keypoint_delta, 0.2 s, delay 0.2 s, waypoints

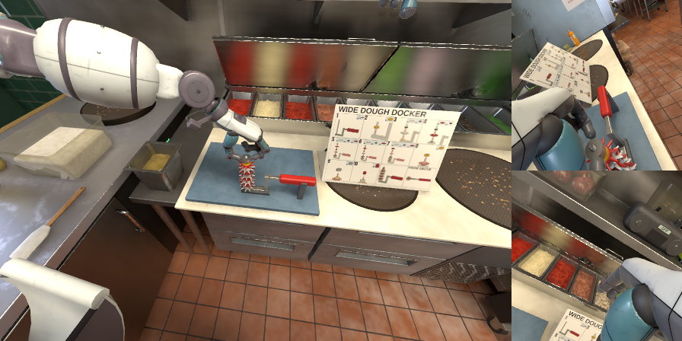R 272 42 475, 0 100 0, 25 0 97, 119, tips 21 -14 152, 30 130 154, 6 130 155. L -29 419 431, 0 100 -1, -100 0 -8, 18, tips 24 -32 133, 25 -85 135, 9 -55 93. Base. Head 14 48. Camera 1503, 0 74 67, 100 0 0

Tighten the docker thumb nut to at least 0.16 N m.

R500500500500501501500500501 L499501498500500487501500518t500501500i500500500m500500500 B500500500 E500499
